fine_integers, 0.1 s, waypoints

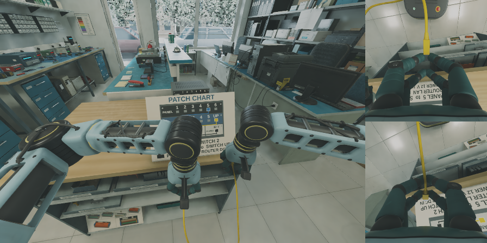R 402 -171 951, 10 -2 -99, 18 98 0, 0, tips 19 -4 129, 19 5 130, -19 10 130, -19 -13 131. L 329 1 960, 5 0 -100, -1 100 0, 1, tips 19 9 130, 19 -8 130, -19 -5 130, -19 5 130. Base. Camera 140 1 1352, 80 2 -60, 2 -100 0
40196,-17060,95078,2673,30245,-138,0,1876,-358,12887,1857,523,13001,-1857,1018,13037,-1857,-1266,13076,32878,147,95964,-116,30885,63,121,1871,915,13031,1857,-826,12970,-1857,-460,12988,-1857,496,12996,0,0,0

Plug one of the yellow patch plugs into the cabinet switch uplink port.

40275,-17049,95088,2637,30213,-10,0,1869,2457,10745,1857,-3561,9109,-1857,-3330,9152,-1857,3285,9186,32882,167,95972,-115,30894,70,0,1870,-1277,11836,1857,2478,10475,-1857,2640,10661,-1857,-2616,10661,-242,-1805,238
